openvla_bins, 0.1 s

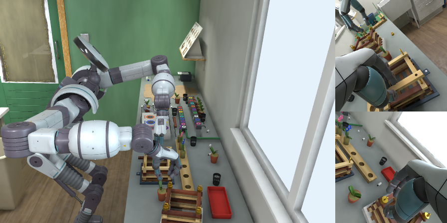R -8 271 1210, -3 91 42, 88 -18 43, 30, tips 21 33 153, 34 83 154, 9 83 154. L -49 193 1567, -2 91 41, -5 -41 91, 10, tips 21 -42 153, 33 -72 154, 9 -72 154. Base. Camera 976, 3 -91 -42

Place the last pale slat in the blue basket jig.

128 128 128 128 128 128 64 128 128 128 128 128 128 128 128 128 128 136 131 127 128 128 0 128 128 128 128 128 128 128 128 128 128 128 128
